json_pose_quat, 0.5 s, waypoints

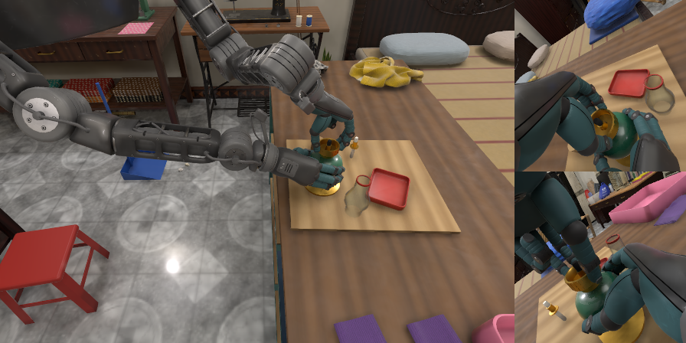R 612 271 83, 5 89 -46, 100 -5 0, 71, tips 15 5 125, 21 92 125, 3 91 126, -12 84 122. L 615 270 136, 1 -1 -100, -43 -90 0, 39, tips 13 -21 124, 25 -74 125, 6 -75 125, -10 -42 56. Base. Camera 870 -176 541, -53 47 -70, 68 73 -2
{"right": {"position": [0.612, 0.271, 0.083], "rotation": [0.358, -0.618, -0.589, -0.379], "gripper": 0.071, "thumb": [0.015, 0.005, 0.125], "index": [0.021, 0.092, 0.125], "middle": [0.003, 0.091, 0.126], "ring": [-0.012, 0.084, 0.122]}, "left": {"position": [0.615, 0.270, 0.136], "rotation": [0.002, 0.976, -0.220, 0.005], "gripper": 0.039, "thumb": [0.013, -0.021, 0.124], "index": [0.025, -0.074, 0.125], "middle": [0.006, -0.075, 0.125], "ring": [-0.010, -0.042, 0.056]}, "base": [0.000, 0.000, 0.000]}

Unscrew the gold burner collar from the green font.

{"right": {"position": [0.611, 0.272, 0.083], "rotation": [0.358, -0.619, -0.588, -0.378], "gripper": 0.057, "thumb": [0.019, 0.051, 0.115], "index": [0.019, 0.059, 0.121], "middle": [0.005, 0.072, 0.123]}, "left": {"position": [0.616, 0.271, 0.137], "rotation": [-0.001, 0.986, 0.168, 0.006], "gripper": 0.024, "thumb": [0.021, -0.066, 0.105], "index": [0.021, -0.050, 0.118], "middle": [0.006, -0.053, 0.117], "ring": [-0.010, -0.043, 0.056]}}
